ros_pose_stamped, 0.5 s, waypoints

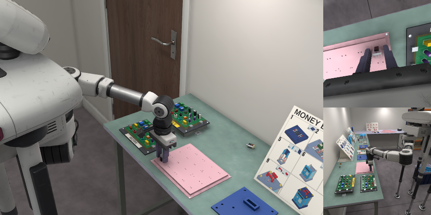R 644 -30 30, 0 0 -100, 15 99 0, 30. Base. Camera -142 -839 953, 59 61 -53, 72 -69 1
pose: {position: {x: 0.6440, y: -0.0296, z: 0.0302}, orientation: {x: -0.076, y: -0.997, z: -0.002, w: 0.000}}
gripper: {position: 0.0297}
base: {forward: 0.0000, left: 0.0000, turn_left: 0.000}

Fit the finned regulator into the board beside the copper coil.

pose: {position: {x: 0.6439, y: -0.0297, z: 0.0304}, orientation: {x: -0.076, y: -0.997, z: -0.002, w: 0.000}}
gripper: {position: 0.0000}
base: {forward: -0.0001, left: -0.0001, turn_left: 0.000}
